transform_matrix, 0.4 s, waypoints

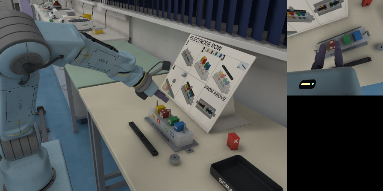R 523 -92 129, 73 -14 -67, -18 -98 0, 24. Base. Camera 153 -728 484, 38 82 -43, 91 -42 -1
matrix: 0.657 -0.185 0.731 0.523 -0.120 -0.983 -0.141 -0.092 0.745 0.005 -0.667 0.129; gripper: 0.024
base: 0.000 0.000 0.000

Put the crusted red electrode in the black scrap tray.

matrix: 0.576 -0.001 0.818 0.537 -0.001 -1.000 0.000 -0.089 0.818 0.000 -0.576 0.108
